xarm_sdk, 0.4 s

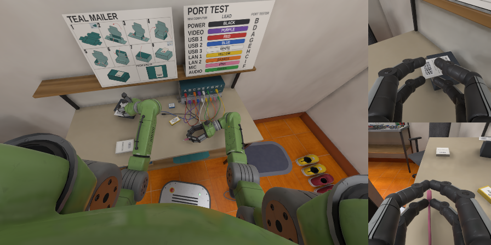R 405 16 85, -37 86 -35, 92 40 1, 0, tips 18 -5 146, 18 6 146, -18 7 147, -18 -9 147. L 495 407 187, 31 83 -47, 94 -35 0, 13, tips 18 15 146, 18 -14 147, -18 -15 147, -18 14 147. Base. Camera 100 9 737, 52 7 -85, 13 -99 0
right.set_servo_cartesian([404.7, 15.8, 84.7, 178.8, -69.6, 114.6])
right.set_gripper_position(0)
right.move_thumb(18.4, -4.8, 146.0)
right.move_index(18.4, 6.3, 145.8)
right.move_middle(-18.4, 6.9, 146.7)
right.move_ring(-18.4, -9.2, 146.8)
left.set_servo_cartesian([495.4, 406.9, 186.8, 179.7, -62.1, 69.9])
left.set_gripper_position(86)
left.move_thumb(18.4, 14.6, 146.4)
left.move_index(18.4, -14.3, 146.5)
left.move_middle(-18.4, -14.5, 146.8)
left.move_ring(-18.4, 14.3, 146.9)
base.move(0.0, 0.0, 0.0)

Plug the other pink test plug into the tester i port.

right.set_servo_cartesian([422.3, -33.1, 99.1, 179.1, -69.8, 97.2])
right.move_thumb(18.4, 4.1, 141.2)
right.move_index(18.4, -6.9, 139.7)
right.move_middle(-18.4, -8.3, 139.4)
right.move_ring(-18.4, 5.8, 140.2)
left.set_servo_cartesian([495.5, 406.9, 186.8, 179.7, -62.1, 69.9])
left.move_thumb(18.4, 14.0, 146.0)
left.move_index(18.4, -14.1, 145.8)
left.move_middle(-18.4, -14.8, 146.8)
left.move_ring(-18.4, 13.9, 146.5)
base.move(0.2, 0.1, 0.0)
